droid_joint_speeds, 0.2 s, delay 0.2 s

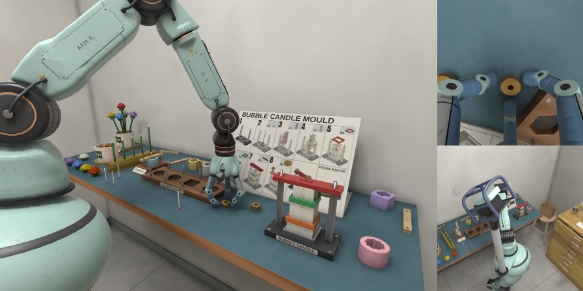R joints 60 38 114 17 25 -133, 196 -398 822, 0 0 -100, 54 84 0, 43, tips 0 -29 147, 25 14 147, -27 16 146. Torso joints 271. Base. Camera -466 -466 1174, 96 13 -26, 13 -99 -2

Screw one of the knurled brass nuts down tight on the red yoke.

[0.00, 0.00, -0.01, 0.00, 0.00, 0.00, 0.81, 0.000, 0.016, 0.000, -0.014, -0.008, 0.000, 0.011, -0.006, 0.000, 0.000, 0.000, 0.000, 0.00]
